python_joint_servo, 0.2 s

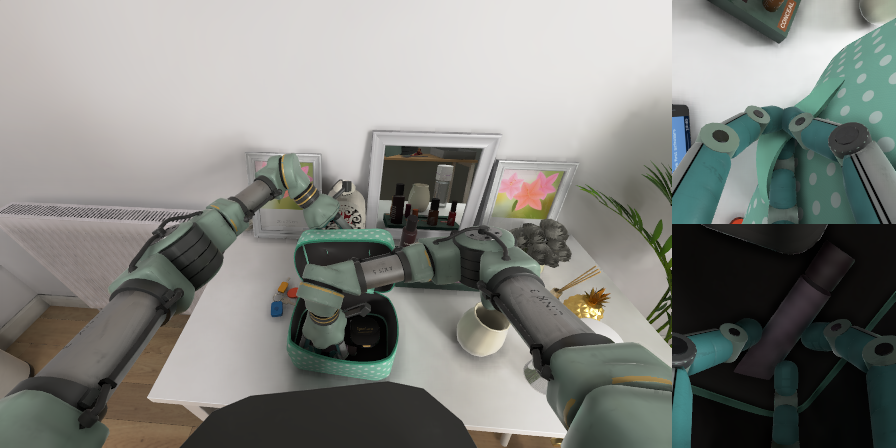R joints 72 16 -100 108 -141 99 82, 386 -11 770, 0 0 -100, -96 29 0, 30, tips 0 -26 146, 18 12 146, -17 12 146. L joints 75 2 -66 43 -109 99 -125, 587 -87 909, -23 -61 -76, -57 -55 61, 0, tips 0 5 148, 5 -4 148, -9 -7 149. Torso joints 347. Base. Camera 111 -8 1390, 75 -7 -66, -9 -100 0
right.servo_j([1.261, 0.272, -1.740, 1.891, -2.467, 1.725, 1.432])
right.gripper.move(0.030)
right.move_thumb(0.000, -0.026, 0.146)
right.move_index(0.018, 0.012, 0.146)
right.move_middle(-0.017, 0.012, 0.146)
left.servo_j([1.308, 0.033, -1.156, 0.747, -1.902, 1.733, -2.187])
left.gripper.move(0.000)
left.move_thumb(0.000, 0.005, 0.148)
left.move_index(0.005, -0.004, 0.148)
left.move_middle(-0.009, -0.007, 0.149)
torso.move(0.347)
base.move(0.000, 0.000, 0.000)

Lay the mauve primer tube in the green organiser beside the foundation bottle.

right.servo_j([1.263, 0.225, -1.731, 1.832, -2.455, 1.725, 1.418])
right.gripper.move(0.015)
right.move_thumb(0.000, -0.022, 0.145)
right.move_index(0.017, 0.010, 0.145)
right.move_middle(-0.015, 0.009, 0.145)
left.servo_j([1.306, 0.035, -1.154, 0.751, -1.902, 1.729, -2.185])
left.gripper.move(0.044)
left.move_thumb(0.000, -0.025, 0.127)
left.move_index(-0.029, 0.017, 0.115)
left.move_middle(0.027, 0.015, 0.116)
